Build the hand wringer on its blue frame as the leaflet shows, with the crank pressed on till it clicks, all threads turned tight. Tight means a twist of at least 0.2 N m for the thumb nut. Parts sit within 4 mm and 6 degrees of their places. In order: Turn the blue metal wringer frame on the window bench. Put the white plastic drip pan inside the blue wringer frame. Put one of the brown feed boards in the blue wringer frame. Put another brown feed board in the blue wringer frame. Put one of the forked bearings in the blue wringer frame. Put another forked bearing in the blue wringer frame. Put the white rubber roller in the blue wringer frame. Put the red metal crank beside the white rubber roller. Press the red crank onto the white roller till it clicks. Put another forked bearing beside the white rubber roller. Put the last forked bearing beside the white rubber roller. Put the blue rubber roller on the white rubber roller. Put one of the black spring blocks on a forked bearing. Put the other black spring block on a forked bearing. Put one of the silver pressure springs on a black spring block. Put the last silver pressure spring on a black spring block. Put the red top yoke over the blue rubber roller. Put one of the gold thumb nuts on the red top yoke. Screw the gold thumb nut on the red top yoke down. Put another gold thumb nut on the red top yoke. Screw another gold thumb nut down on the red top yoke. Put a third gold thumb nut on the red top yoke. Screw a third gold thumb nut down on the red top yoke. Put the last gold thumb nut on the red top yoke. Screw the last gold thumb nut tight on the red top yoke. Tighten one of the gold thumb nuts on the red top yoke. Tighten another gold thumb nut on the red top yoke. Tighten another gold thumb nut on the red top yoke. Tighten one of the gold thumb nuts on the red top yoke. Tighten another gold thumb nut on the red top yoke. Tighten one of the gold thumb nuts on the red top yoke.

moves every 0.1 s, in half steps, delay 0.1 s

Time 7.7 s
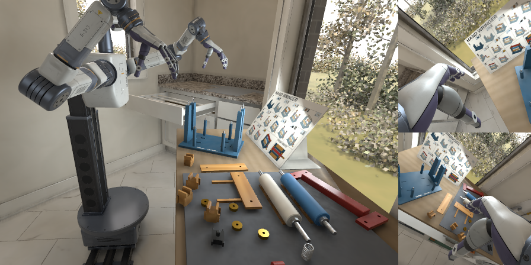C521 R468516423500600500600500510096t515488623i521606624m504606625r487607622l472604602e392529403 L523514550500600500401500490096t515512623i521394624m504394625r487393622l472396602e458500613

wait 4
R501502502
R503504500503500500500
R503506500
R503506500504500502500e507506502
R504506502e510508502
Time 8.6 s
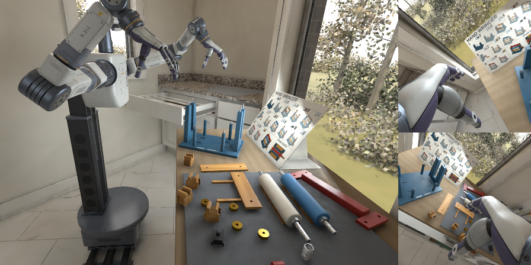C521 R468517424499600502600501510096t515488623i521606624m504606625r487607622l472604602e392529403 L523514550500600500401500490096t515512623i521394624m504394625r487393622l472396602e458500613

R504504502504498502500e511508501
R505506503504498502500e503506500
R505508503505498503500e503508500
R507508502504498502500e510510502
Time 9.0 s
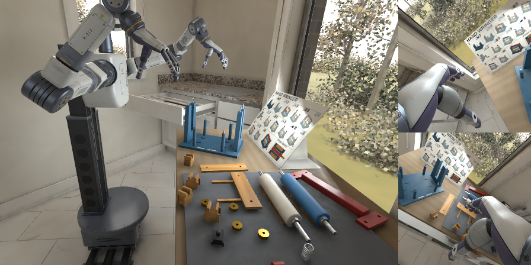C521 R469518424498600504599502511096t515488623i521606624m504606625r487607622l472604602e394530404 L523514550500600500401500490096t515512623i521394624m504394625r487393622l472396602e458500613

R508508504504498502500e511510501
R509508505504498502500e508510501
R509510508505498503500e508506501
R509508508507498502500e515508503
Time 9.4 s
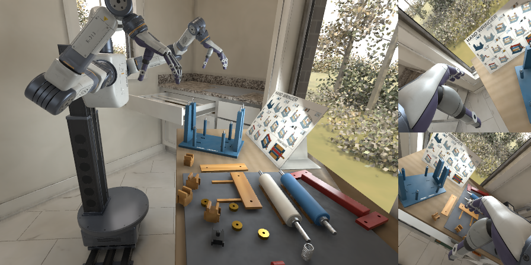C521 R471520425496600507599503512096t515488623i521606624m504606625r487607622l472604602e396532404 L523514550500600500401500490096t515512623i521394624m504394625r487393622l472396602e458500613

R511508507507498502500e511508501
R512508508505498503500e514506501
R513510510505496503500e514504501
R513504513505496503500e521504503
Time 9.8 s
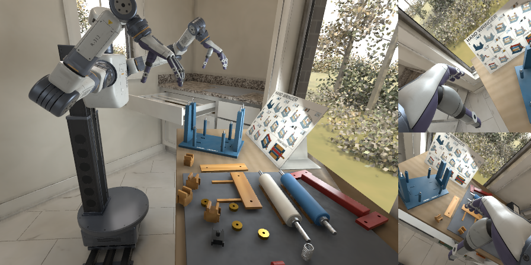C521 R473521427494599511599504514096t515488623i521606624m504606625r487607622l472604602e399533404 L523514550500600500401500490096t515512623i521394624m504394625r487393622l472396602e458500613

R513506513505496503500e518504503
R513506513503496503500e521506503
R514506514503496503500e517500502
R514502514503496503500e517498502
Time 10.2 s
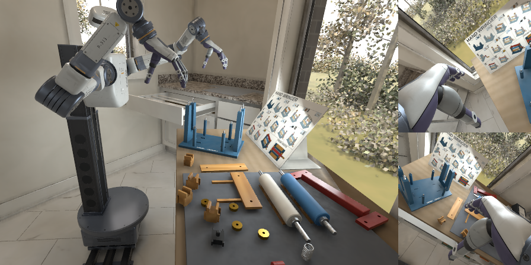C521 R475522430492599513598506517096t515488623i521606624m504606625r487607622l472604602e402534405 L523514550500600500401500490096t515512623i521394624m504394625r487393622l472396602e458500613

R514500514504496505500e517494502
R514500514503496503500e521498503
R514498514503496503500e518498503
R513500515503496503500e518494503
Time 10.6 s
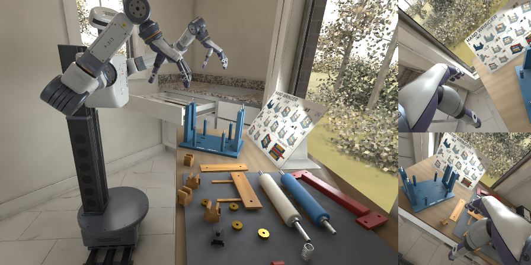C521 R478522432489598515598508520096t515488623i521606624m504606625r487607622l472604602e406533405 L523514550500600500401500490096t515512623i521394624m504394625r487393622l472396602e458500613

R513498515503496503500e518494503
R513496515500496503500e521494503
R511494514500496503500e518494503
R510494512e514486501
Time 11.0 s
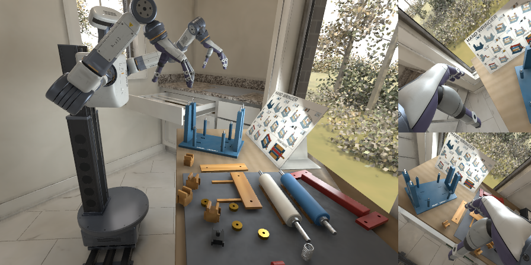C521 R480522435487598515597510522096t515488623i521606624m504606625r487607622l472604602e409531406 L523514550500600500401500490096t515512623i521394624m504394625r487393622l472396602e458500613

R512494511500498503500e514486501
R512494511498500504500e514488501
R515496511497502503500e518490503
R519498513497504503500e515490503
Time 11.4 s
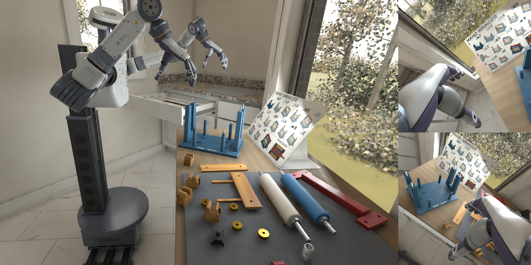C521 R482521437484598514597512522096t515488623i521606624m504606625r487607622l472604602e412529406 L523514550500600500401500490096t515512623i521394624m504394625r487393622l472396602e458500613

R524500514497508500500e518490503
R528500516497510500500e519488505 Le500502500
R534502519494512499500e522490505
R536500519493514498500e525486508 Le499498498
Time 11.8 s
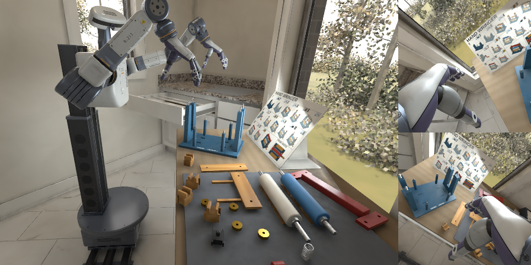C521 R487521440485598513598513516096t515488623i521606624m504606625r487607622l472604602e416527408 L523514550500600500401500490096t515512623i521394624m504394625r487393622l472396602e459500613

R539498522493516495500e526488507
R538498521492516494500e522486508 Le497498503
R538496521491516492500e520486509
R534494519491514492500e518482509
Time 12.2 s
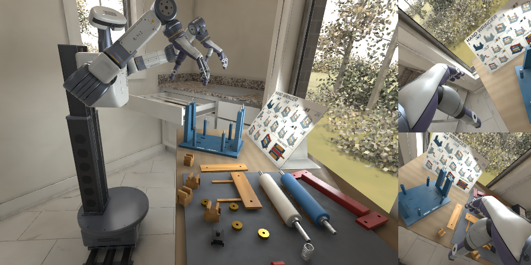C521 R494520444489599509599510505096t515488623i521606624m504606625r487607622l472604602e420524409 L523514550500600500401500490096t515512623i521394624m504394625r487393622l472396602e458499613

R532492520491514492500e520484509
R530492517494512492500e518482509
R525492515494512492500e514482507
R520492512494510492500e509486505
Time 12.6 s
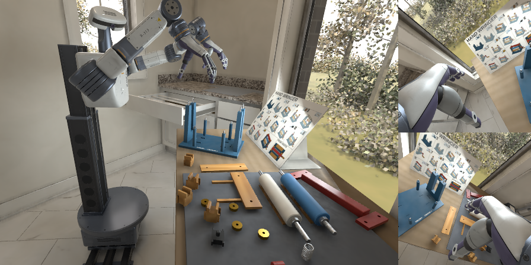C521 R500519447495600505600506497096t515488623i521606624m504606625r487607622l472604602e424521411 L523514550500600500401500490096t515512623i521394624m504394625r487393622l472396602e458499613

R518490509494508492500e509488505
R515492509495506494500e505488503
R514494507496506495500e505488503
R508496506497504497500e501490502
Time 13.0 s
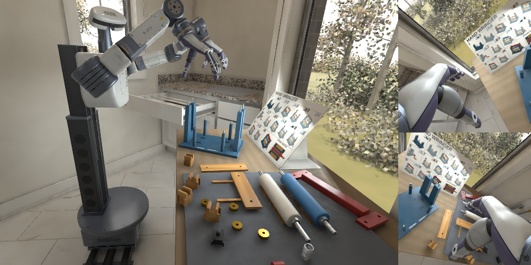C521 R504517448499600501600501492096t515488623i521606624m504606625r487607622l472604602e425518412 L523514550500600500401500490096t515512623i521394624m504394625r487393622l472396602e458499613

R505498503
R503498500499502498500
hold
R500500500
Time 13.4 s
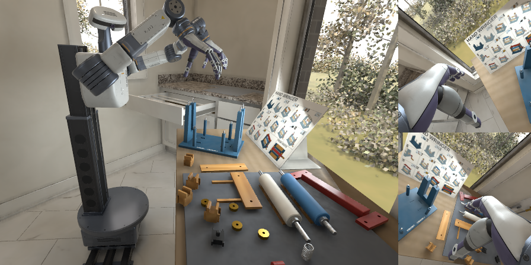C521 R504517449500600500599500490096t515488623i521606624m504606625r487607622l472604602e426518412 L523514550500600500401500490096t515512623i521394624m504394625r487393622l472396602e458499613

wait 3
Li501500500r500507501l500501501
Li502500500m501500500r500533498l502518507
Li502500500m502500500r502561474l505549500
Lr502554453l507562474
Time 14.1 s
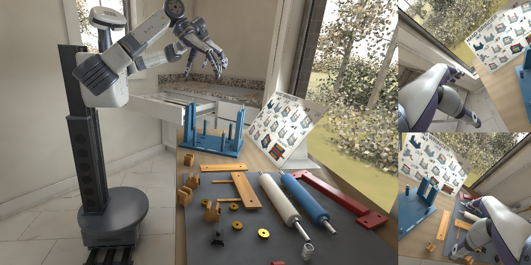C521 R504517449500600500599500490096t515488623i521606624m504606625r487607622l472604602e426518412 L523514550500600500401500490096t515512623i522395624m505394625r487416622l473407607e458499613

Lr504530452l505543454
Lr502507474l503514462
Lr500501492l501500480
Lr500500495
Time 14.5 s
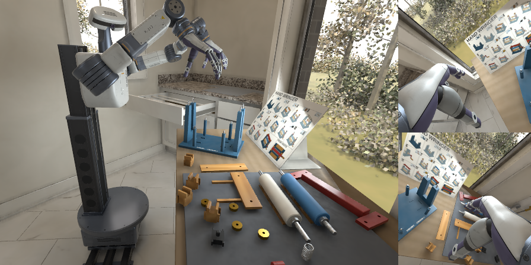C521 R504517449500600500599500490096t515488623i521606624m504606625r487607622l472604602e426518412 L523514550500600500401500490096t515512623i523394624m506394625r490460571l478461565e458499613

Lr500499495l501500496
Ri501500500r500494501l500499500 Lr500500498
Ri502500500m501500500r500467498l502482507 Lr500500498
Rm502500500r502439474l505451500 Lr500500499
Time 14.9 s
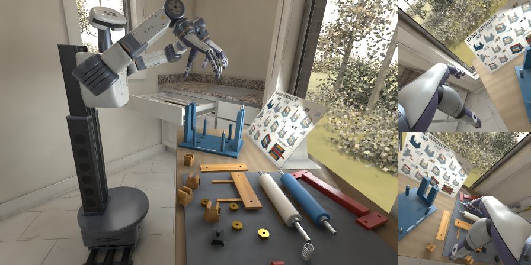C521 R504517449500600500599500490096t515488623i522605624m504606625r487602622l472603603e426518412 L523514550500600500401500490096t515512623i523394624m506394625r490460567l479461560e458499613

Ri502500500m502500500r502445453l507438474
Rr504470452l505457455
Rr502495472l503486462
Rr500499488l501500480
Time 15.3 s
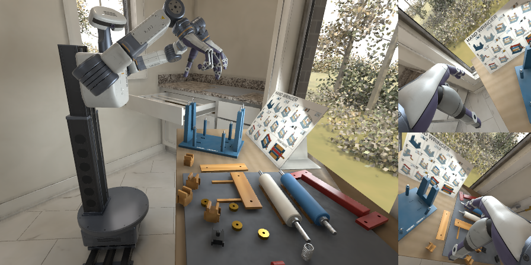C521 R504517449500600500599500490096t515488623i524605624m506606625r490540574l478538572e426518412 L523514550500600500401500490096t515512623i523394624m506394625r490460566l479461559e458499613

Rr500500495
R507504505t500510501i500486501m500489500l501500496 L494506492500502500500t500490501i501514501m500511500
R521514513500504500500t500512501i500485501m500488500 L484520477500508500500t500488501i501515501m500512500
R543526527500506500500t500514501i500487500m500488500l500500499 L470536454500516500500t500486501i500513500m500512500
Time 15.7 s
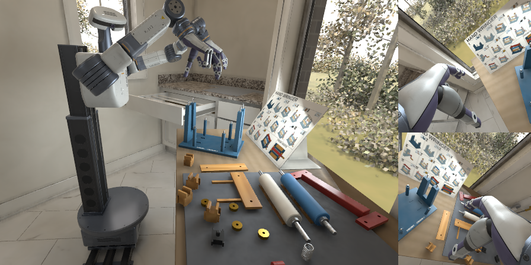C521 R505517449500600500599500490090t515493624i524597626m506600625r490540566l479539560e427518412 L522514550500600500400500491090t515507624i524403626m506400625r490460566l479461559e458500613

R565540538500510500500t500512500i500489500m500488500 L458554436500522500500t500488500i500511500m500512500
R579548546500512500500t500513500i500489500m500488500 L449564423500526500500t500487500i500511500m500512500
R585552550500514500500t500511500i500495500m500488500 L444570416500528500500t500489500i500505500m500512500
R584552552500514500500t500504500i500496500m500495500 L442570413498528501500t500496500i500504500m500505500
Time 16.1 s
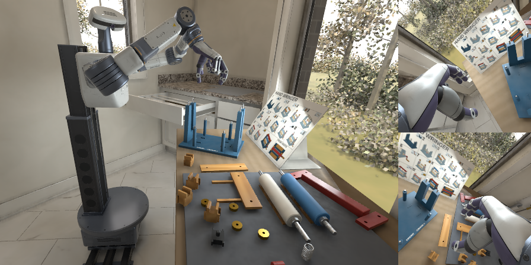C521 R517525456500600500599500483059t515509624i524582626m506585625r490540566l479539560e437519418 L514524538500600500400500505059t515491624i524418625m506415625r490460566l479461559e461506611

R583552551500514500500t500499500i500499500m500499500 L440570415498528501500t500497500m500504500
R584552552499512498500t501510499i499493499m500495499r500500499l500500499 L441568416500528500500t500491499i499507499m500505499r500500499
R586554551499514498500t500502500i500499500m500498500l501500500e563504557 L444564419500528500500t500498500i500501500m500501500r499500500
R583552551499514498500t501513499i499493500m500492499r500500499l500500499 L451556431500524500500r499500500
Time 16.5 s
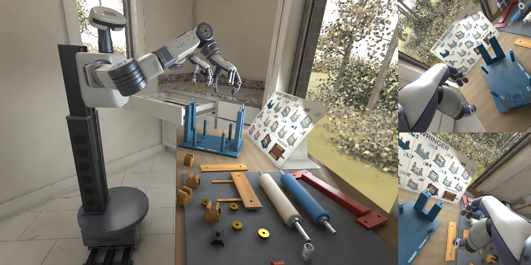C521 R533535466499600500597501475047t515516624i523577625m506579625r490540566l479539559e450520428 L503538521500600500403500523046t515483624i523423625m506422625r490460566l479461559e462514605

R576548546499512498500t499497500i500502500m500501500r500500501l500500501 L464544450498518501500r500500501e504518476
R564540540500510500500 L476528468498512501500r501500500e500498487
R550530529502508499500 Le499492496
R532518520 L496502495500502500500
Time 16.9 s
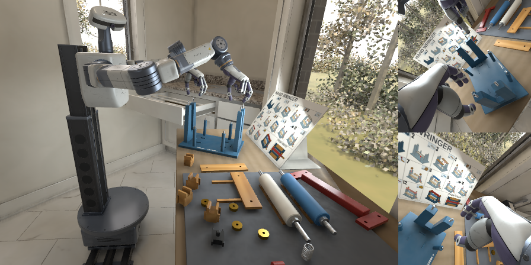C521 R547543474499600500595501467047t515516624i523578625m506578625r490540566l479539560e459521439 L497545512500600500406500534050t515485624i524421625m506420625r490460566l479461559e463515602

R515508509499502498500t500499500
hold
hold
hold
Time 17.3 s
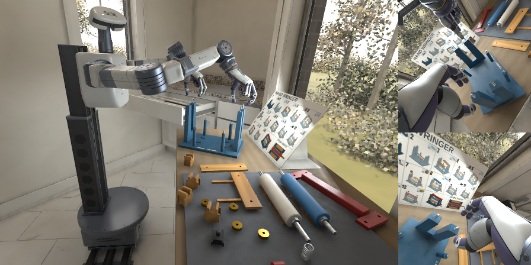C521 R550545476500600499594500466049t515514624i523579625m506579625r490540567l479539560e460522441 L496545512500600500406500534050t515485624i524421625m506420625r491460566l479461559e463515602

R500518500502502499500 L502518499
R499534498 L500534497
R499546498 L500546497
R500544497 L502544499
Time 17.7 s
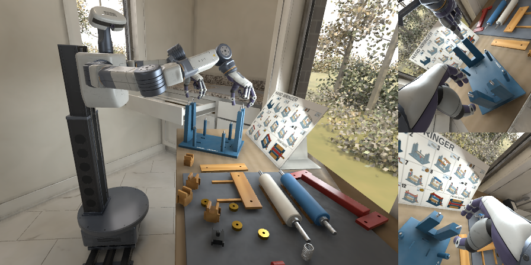C521 R550550476500600500594500465049t515514624i523579625m506579625r490540567l479539560e459524440 L496550512500600500406500534050t515485624i524421625m506420625r491460566l479461559e463518602

R500542497 L501542502
R500540500 L498540501
R500536500 L498536501
R500532500 L500532500
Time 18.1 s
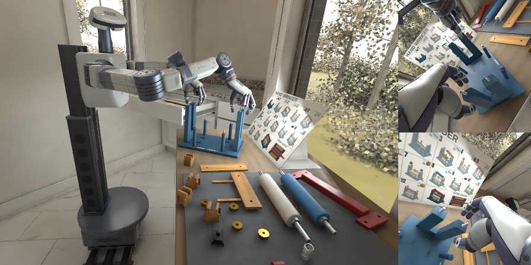C521 R550558476500600500594500465049t515514624i523579625m506579625r490540567l479539560e459528439 L496558512500600500406500534050t515485624i524421625m506420625r491460566l479461559e463522603

R500520500
Re497498497 L500508500
hold
hold
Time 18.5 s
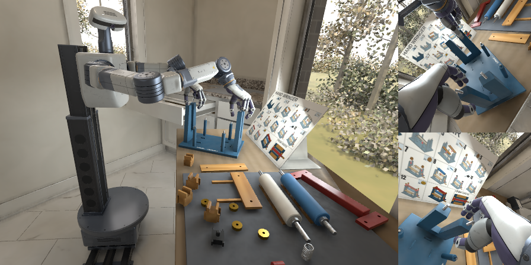C521 R550560476500600500594500465049t515514624i523579625m506579625r490540567l479539560e458528438 L496560512500600500406500534050t515485624i524421625m506420625r491460566l479461559e463523603

hold
Rt500505500i500495500m500496500 Lt500495500i500505500m500505500
hold
Rt500505500m500496500 Lt500495500i500505500m500505500
Rt500504500i500496500m500496500 L500500500t500496500i500505500m500505500
